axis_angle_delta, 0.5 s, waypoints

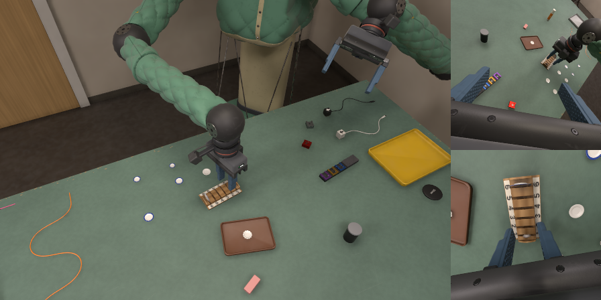R 858 233 45, 6 4 -100, -41 -91 -7, 36. L 578 443 266, 81 -14 -57, -1 -98 22, 110. Camera 1319 445 766, -59 -28 -76, -43 91 0

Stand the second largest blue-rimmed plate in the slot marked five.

right position: 7.5 -6.9 1.5; rotation: 0.16 -0.74 0.66 34.1
left position: 0.0 0.0 0.0; rotation: 0.87 -0.38 0.31 0.1
